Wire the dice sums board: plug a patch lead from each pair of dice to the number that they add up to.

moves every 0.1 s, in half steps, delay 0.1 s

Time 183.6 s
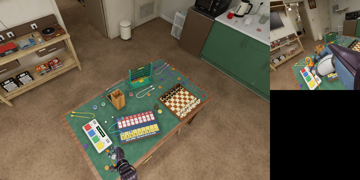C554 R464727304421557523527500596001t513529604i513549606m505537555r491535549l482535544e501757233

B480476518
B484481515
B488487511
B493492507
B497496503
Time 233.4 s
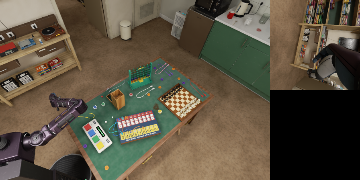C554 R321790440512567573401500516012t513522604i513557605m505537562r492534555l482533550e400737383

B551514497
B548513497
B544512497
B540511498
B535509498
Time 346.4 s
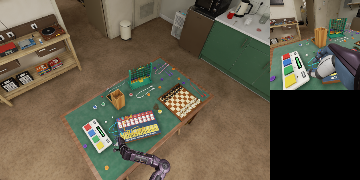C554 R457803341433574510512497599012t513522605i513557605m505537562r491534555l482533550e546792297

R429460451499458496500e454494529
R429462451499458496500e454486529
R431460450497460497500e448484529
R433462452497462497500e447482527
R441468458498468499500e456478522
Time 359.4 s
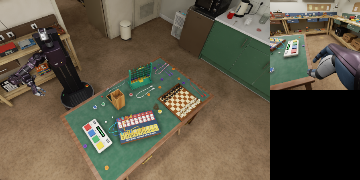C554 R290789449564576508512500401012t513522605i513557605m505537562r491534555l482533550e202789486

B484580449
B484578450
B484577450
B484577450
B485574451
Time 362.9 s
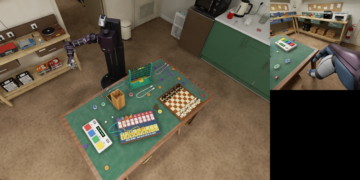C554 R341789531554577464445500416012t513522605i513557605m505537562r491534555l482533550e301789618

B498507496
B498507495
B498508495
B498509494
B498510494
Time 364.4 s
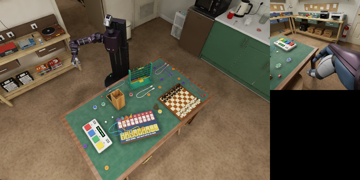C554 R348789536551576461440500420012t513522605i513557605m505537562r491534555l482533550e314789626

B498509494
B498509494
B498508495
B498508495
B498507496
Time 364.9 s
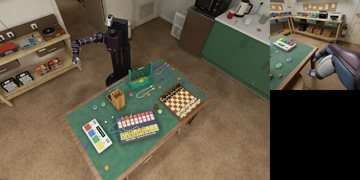C554 R350789538550576460438500421012t513522605i513557605m505537562r491534555l482533550e317789628

B498506496
B499504497
B499503498
B500502498
hold
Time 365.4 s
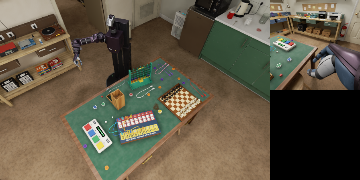C554 R351789539550576459437500422012t513522605i513557605m505537562r491534555l482533550e320789629

hold
B499501500
hold
B499502499
B500502498
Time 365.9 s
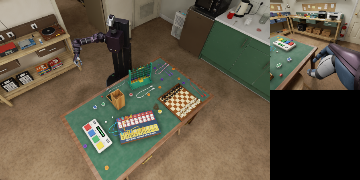C554 R352789539550576459437500422012t513522605i513557605m505537562r491534555l482533550e321789630

B500503498
B499503498
B499504498
B499504497
B499505497
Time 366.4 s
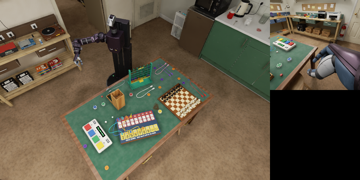C554 R352789539550576459436500423012t513522605i513557605m505537562r491534555l482533550e322789630

B499505497
B499505497
B499505496
B498506496
B498506497
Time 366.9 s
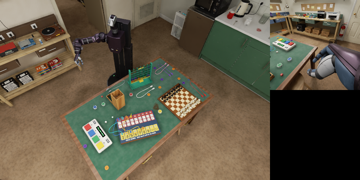C554 R354789540549576458436500424012t513522605i513557605m505537562r491534555l482533550e324789631

B498505497
B499505496
B500500500
hold
hold
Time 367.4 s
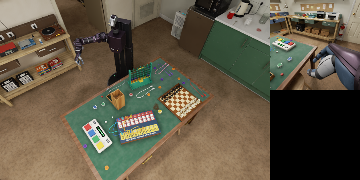C554 R355789541549577458435500424012t513522605i513557605m505537562r491534555l482533550e326789633

hold
hold
hold
hold
hold
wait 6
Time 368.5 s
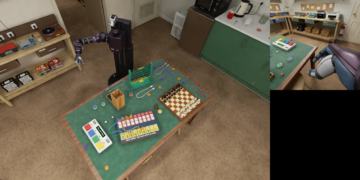C554 R355789541549576458435500424012t513522605i513557605m505537562r491534555l482533550e326789632

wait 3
B501497502
B501495503
B501494504
B500500500
R514504496500496506500
R530514490500490515500e501494489
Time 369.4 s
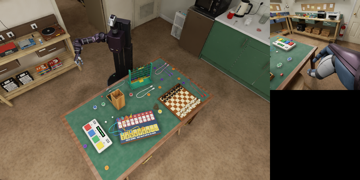C554 R353789540549576458436500423012t513522605i513557605m505537562r491534555l482533550e324789632

R543526484500484523500e501496487
R543538482501480527500
R553542480500478531500
R558542478501476533500
R560542478499476533500e513508457
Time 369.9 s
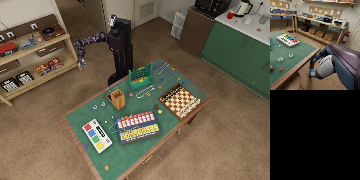C554 R362796537540584464447489416012t513522605i513557605m505537562r491534555l482533550e326789626

R558544478499476533500e514504459
R556544479501476533500e515504457
R558544478501476533500e519508454
R558544478501476535500
R559542480499476533500e522504453
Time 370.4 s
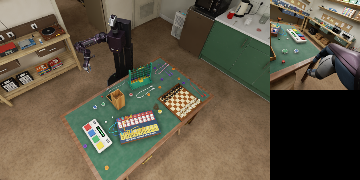C554 R375807532522593470469478408012t513522605i513557605m505537562r491534555l482533550e330792616

R559544480501476533500e524502452
R559544480499476533500e526500452
R559544480501478533500
R559544480501478533500
R559544480501476533500
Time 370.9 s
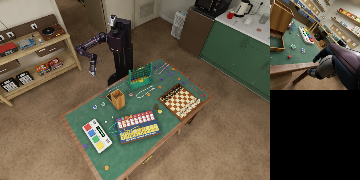C554 R388818527501596472495473404012t513522605i513557605m505537562r491534555l482533550e336793604

R559544480499476533500
R557544481499476533500
R557544481499476533500
R557546481501476533500
R559546480501476533500
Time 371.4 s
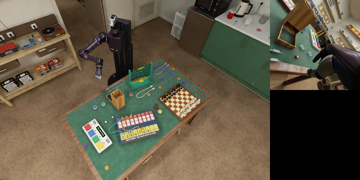C554 R401828522480593470521475406012t513522605i513557605m505537562r491534555l482533550e346797592

R559546482501476533500
R557544483501476533500e553502459
R557546483501476533500
R557546481499476533500
R557546481499476533500
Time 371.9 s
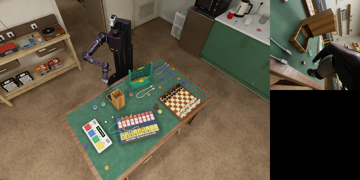C554 R413839517461585465545485412012t513522605i513557605m505537562r491534555l482533550e359798582

R557546481499476533500
R552540484500478529500
R542534489500482523500
R527520493500488515500
hold
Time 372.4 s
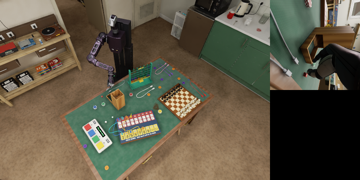C554 R426850512448573456563499423012t513522605i513557605m505537562r491534555l482533550e374802575

hold
R502500501
hold
R502506501500498500500
R498526501500492500500
R493548498500486500500e490514509
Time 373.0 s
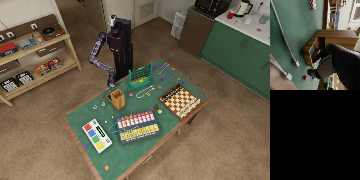C554 R427851511447572455565500424012t513522605i513557605m505537562r491534555l482533550e374802575

R493558498500486500500
R498554499
R501544502500496500500
R502536501
hold
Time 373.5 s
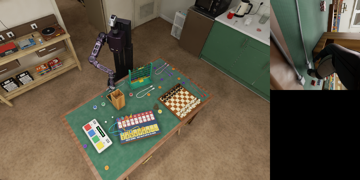C554 R426863511451572451571500429012t513522605i513557605m505537562r491534555l482533550e374807577

R502508501
Rt500501500
Rt500505500i500496500
hold
Rt501505500i501495500
Rt501505500i501494500
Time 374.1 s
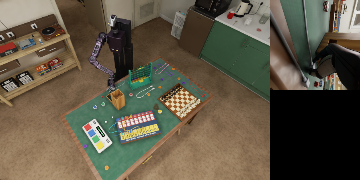C554 R426865511451572451571500430008t512525605i512556605m505537562r491534555l482533550e375809578

Rt501505500i501494500
Rt501505500i501493500
Rt500505500i501492500
Rt500501500i501493499
Rt501506498i502491497
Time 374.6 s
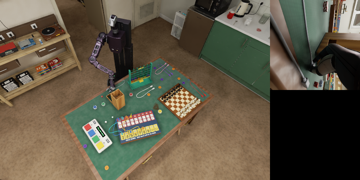C554 R426865511451572450571499430001t512530605i513552607m505537562r491534555l482533550e375808578

Rt502512495i503486494m500500497r500500498l500500498
Rt502516494i503483493l501500498
Rr500500498
Rm500500497r500500498l501501498
Rr500500498
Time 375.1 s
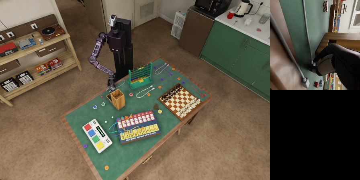C554 R426865511451572450571499430000t513531604i513551606m505537560r491534553l482533548e375809578

Rm500500497r500500498l500500498
hold
Rm500500498r500500498l500500498
R498496501
R498472501m500500498r500500498l500501498
R498446501501502498500
R499422502505504488500t501510497i502487496m500500498r500501498
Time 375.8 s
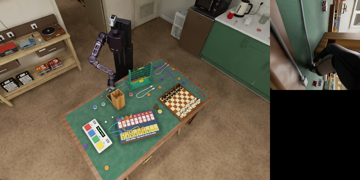C554 R425860511452572451571499429000t513531604i513550606m506537554r492534549l482534544e373806577

R495414503509508479500t500506498i501491497l500501499e466450497
R490418503513510470500t501508498i502490497e463450500
R488424503515512465500m500500501r500501500
R488428503515514463500t501509497i501491497l500500501
R488428503515514465500i501492497r500500501
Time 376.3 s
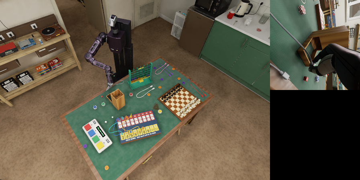C554 R424844512465585461565492424001t512530605i514550606m506537554r492535548l482535543e366797577

R488428503515514463500
R489428505517512462500l501499501
R489430505515512463500
R488430503515512463500
R488432503515514463500e475472513
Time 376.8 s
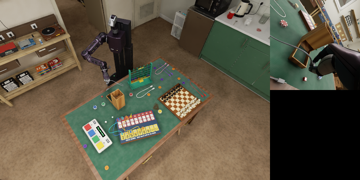C554 R421827513489596475552484416001t512530604i513550606m506537554r492535549l482534545e358791580

R486432504517514462500
R486430504517514464500
R489432505515512463500
R488430503515514463500
R489432505515514463500
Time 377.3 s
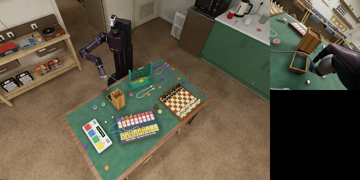C554 R419811514518598487537482409001t512530604i513550606m506537554r492535549l482534545e353785583

R487432506515512463500
R487434506515512463500
R489434505515512463500
R489434505517514462500
R489434505517514464500
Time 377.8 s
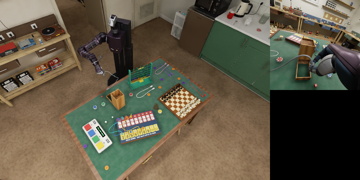C554 R416795515546589496522484404001t512530604i513550606m506537554r492535549l482534545e349783586

R489434505515514463500
R489434505515512463500e490488509
R489436505515512463500e490488509
R489434507515512463500e490488509
R491434506513512465500
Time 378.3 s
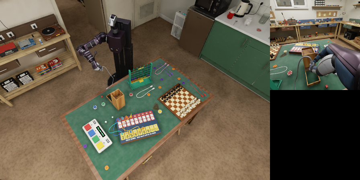C554 R414779516570571500507493401001t512530604i513550606m506537554r492535549l482534545e346780588

R493432506511510472500
R497430503509508481500
R501438502506504490500t502508498i501492498m500500501
R502446501
R503454503
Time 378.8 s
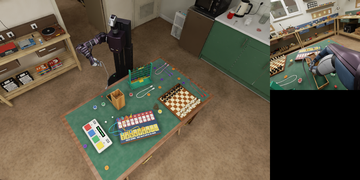C554 R412763517582557501500501400001t513530605i513551606m506537555r492535549l482534545e346776588

R503454503
R502452501
R504450501
R504440501
R502424501
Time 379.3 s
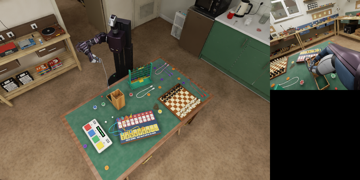C554 R412752517582557501500501400001t513531605i513551606m506537555r492535549l482534545e349769587

R501404504498502501500e522430498
R496394507498506501500e521414509
R481404515498514501500e506422523
R465430524500522500500e488450532
R452462529500528500500e468476542
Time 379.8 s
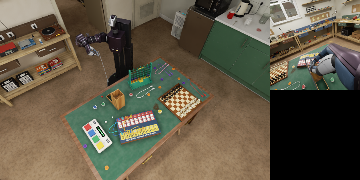C554 R410730518582558496495500400001t513531605i513551606m506537555r492535549l482534545e353753587

R454484529500528500500e460490544
R472498520500518500500
hold
hold
hold
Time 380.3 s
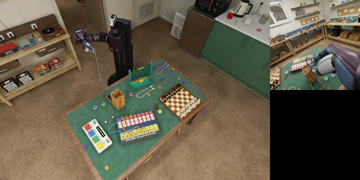C554 R402727522580557483480500402001t513531605i513551606m506537555r492535549l482534545e347750595

hold
hold
R503498503
hold
hold
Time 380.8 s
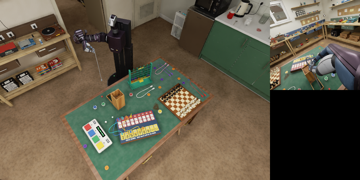C554 R402727522580557484480500402001t513531605i513551606m506537555r492535549l482534545e347750595

R502498501
hold
hold
R483498515500512500500
R460498527500524500500
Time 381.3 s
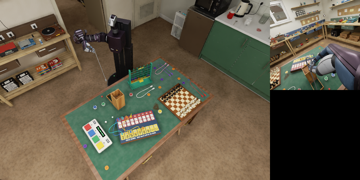C554 R402727522580557483480500402001t513531605i513551606m506537555r492535549l482534545e347750595

R436498540500532500500e454492566
R425498545500532500500e454490575
R416498549500532500500e454494583
R409500553501530502500t501509497i502490497m500500499e457498586
R400500558501532502500t501508497i501491497e460502589
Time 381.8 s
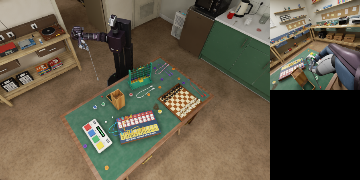C554 R385727531574557463456500410001t513531605i513551606m506537555r492535549l482534545e338749609

R396498561501532502500t501509497i501490497l500500499e466504588
R394498560500532500500t501511496i501488496r500501499l500501499e471508586
R396498559500532500500t501513496i502488496m500500499e477506585
R396500559502532499500t501511497i502489497r500501498l500501499e482508579
R400500558502530501500t502512496i502488496e486512572
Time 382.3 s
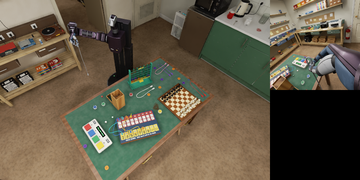C554 R359727545562557445434500425000t513531604i513550606m506537554r492536548l482535544e330750630

R404500553501526502500t502514495i502486495m500500499e490514563
R415498546501520502500t502515494i502484494e493516550
R429498538500512500500t502514495i503486495e495514535
R440498531t501509497i501490497
R447500527t501507498i501492498r500500501
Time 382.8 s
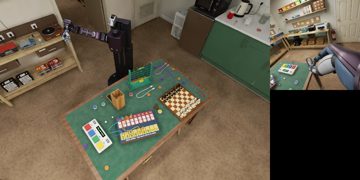C554 R337727556552557436422500437000t513531605i513550606m506537553r492536547l482535543e327753643

R449498526m500500501l500499501
R453500525
R459500524m500500502r500499501
R469500517
R482498509
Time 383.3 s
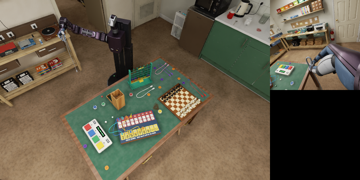C554 R325727562552557436422500437001t513530605i513551606m506537554r492535548l482534544e326756646

R493498504
hold
hold
hold
hold
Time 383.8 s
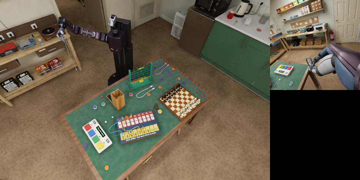C554 R323727563551557436422500437001t513530605i513551606m506537555r492535549l482534544e326756647

hold
R503500497
hold
hold
hold
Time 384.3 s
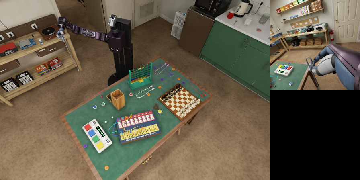C554 R323727562551557436422500437001t513530605i513551606m506537555r492535549l482534544e326756647

hold
hold
hold
hold
B500499501
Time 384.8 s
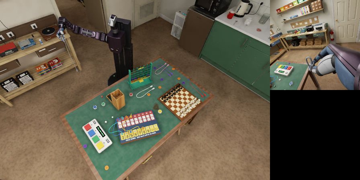C554 R323727562551557436422500437001t513530605i513551606m506537555r492535549l482534544e326756647

B501496502
B502493504
B502491506
R500500500 B502489508
B503486509
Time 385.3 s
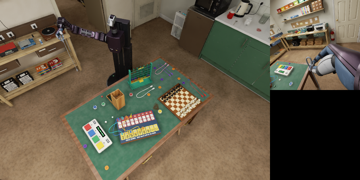C554 R321727561552557437423500436001t513530605i513551606m506537555r492535549l482534544e324756646

B504482511
B505480513
B505477515
B506475516
B507472518
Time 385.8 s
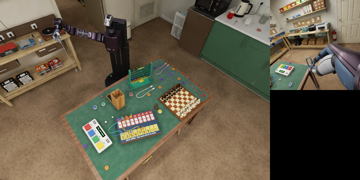C554 R315727557555557439426500433001t513530605i513551606m506537555r492535549l482534544e315756642

B508470520
B508468521
B508465523
B509462524
B509460526
